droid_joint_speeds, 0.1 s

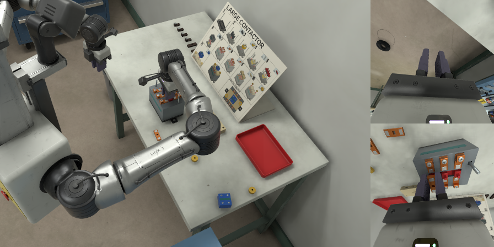R joints 96 20 -97 88 95 -86 -95, 557 -50 126, 0 0 -100, 31 95 0, 15. L joints 114 48 -109 122 103 -81 72, 430 198 175, 0 0 -100, 2 -100 0, 18. Torso joints 230. Base. Camera -124 -655 1188, 48 35 -81, 69 -72 9

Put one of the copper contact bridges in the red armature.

[-0.05, 0.02, -0.02, 0.01, -0.05, 0.04, -0.01, 0.92, 0.00, 0.00, 0.00, 0.00, 0.00, 0.00, 0.00, 0.81, 0.000, 0.000, 0.000, 0.00]
